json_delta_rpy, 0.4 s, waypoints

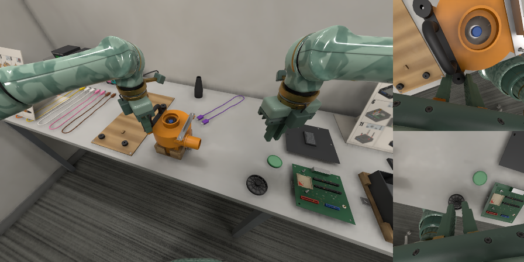R 441 -210 981, 0 -2 -100, 17 -99 2, 14. L 511 162 949, 0 0 -100, -83 -56 -1, 23. Base. Head 0 48. Camera 179 0 1290, 67 0 -74, 0 -100 0

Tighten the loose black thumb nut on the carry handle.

{"right": {"position": {"x": -0.1, "y": -0.3, "z": -0.2}}, "left": {"position": {"x": -0.4, "y": -0.8, "z": -0.8}, "rotation": {"roll": 0.1, "pitch": 0.4, "yaw": 14.8}, "grip": 0.34}}
